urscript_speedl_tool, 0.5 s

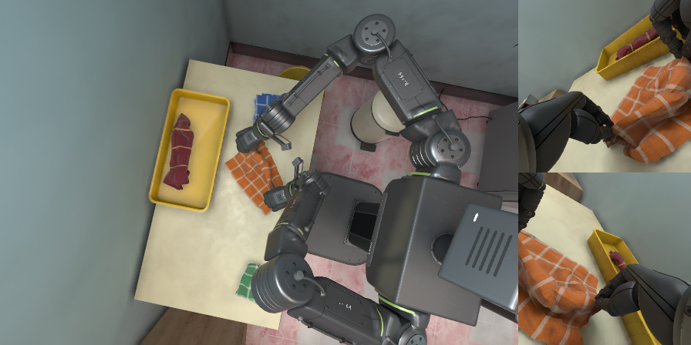R -38 927 151, -4 100 -2, -90 -5 -43, 0, tips 14 36 104, 18 42 105, 6 42 105, -10 38 102, -23 40 92. L 41 926 -2, -4 100 -2, 93 4 36, 0, tips 11 -35 104, 18 -44 106, 2 -42 106, -11 -38 102, -23 -40 92. Base. Camera 995, 0 100 8, 100 0 0

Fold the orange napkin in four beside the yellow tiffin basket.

speedl(in_tool([0.003, 0.015, -0.044, -0.05, -0.02, 0.28]), a=5) # right
rq_move(255) # right
set_thumb([0.000, 0.000, 0.000]) # right
set_index([0.000, 0.000, 0.000]) # right
set_middle([0.000, 0.000, 0.000]) # right
set_ring([0.000, 0.000, 0.000]) # right
set_little([0.000, 0.000, 0.000]) # right
speedl(in_tool([-0.007, -0.076, -0.041, 0.05, 0.03, 0.36]), a=5) # left
rq_move(255) # left
set_thumb([0.000, 0.000, 0.000]) # left
set_index([0.000, 0.000, 0.000]) # left
set_middle([0.000, 0.000, 0.000]) # left
set_ring([0.000, 0.000, 0.000]) # left
set_little([0.000, 0.000, 0.000]) # left
set_base([0.000, 0.000, 0.000])
